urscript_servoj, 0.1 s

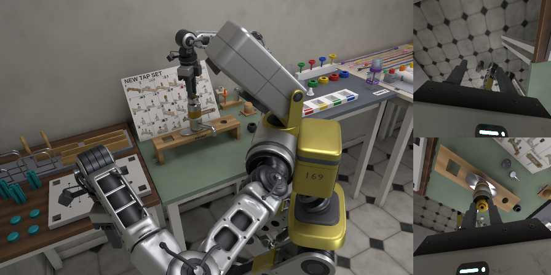R joints 133 48 -106 98 -60 103 -129, 408 -232 1045, 0 0 -100, -4 -100 0, 25. L joints 124 77 -99 108 105 -110 -131, 360 380 980, 0 0 -100, 29 -96 0, 65. Torso joints 286. Base. Camera -19 720 1535, 31 -77 -56, -94 -32 -8
servoj([2.3219, 0.8359, -1.8559, 1.7021, -1.0496, 1.7895, -2.2522]) # right
rq_move(197) # right
servoj([2.1617, 1.3471, -1.7326, 1.8781, 1.8283, -1.9232, -2.2849]) # left
rq_move(105) # left
set_torso([0.286])
set_base([0.000, 0.000, 0.0000])

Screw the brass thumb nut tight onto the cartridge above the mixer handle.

servoj([2.3207, 0.8369, -1.8574, 1.7035, -1.0503, 1.7874, -2.2444]) # right
rq_move(209) # right
set_base([0.000, 0.000, -0.0002])
